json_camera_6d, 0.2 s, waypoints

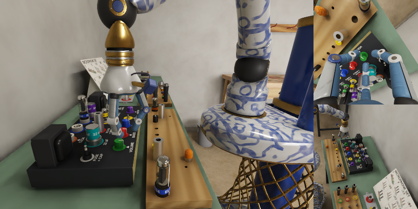R -80 56 389, -1 95 32, -95 9 -30, 33, tips 0 -25 147, 21 12 147, -21 12 147. Base. Camera 318, 1 -95 -32
{"arm": {"position": [-0.080, 0.056, 0.389], "rotation": [0.310, 0.307, -0.900, -0.951, 0.086, -0.299], "gripper": 0.033, "thumb": [0.000, -0.025, 0.147], "index": [0.021, 0.012, 0.147], "middle": [-0.021, 0.012, 0.147]}, "base": [0.000, 0.000, 0.000]}

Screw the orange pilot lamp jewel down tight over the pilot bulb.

{"arm": {"position": [-0.017, 0.055, 0.399], "rotation": [0.424, 0.293, -0.857, -0.905, 0.131, -0.404], "gripper": 0.034, "thumb": [0.000, -0.025, 0.147], "index": [0.022, 0.012, 0.147], "middle": [-0.021, 0.012, 0.147]}, "base": [0.000, 0.000, 0.000]}
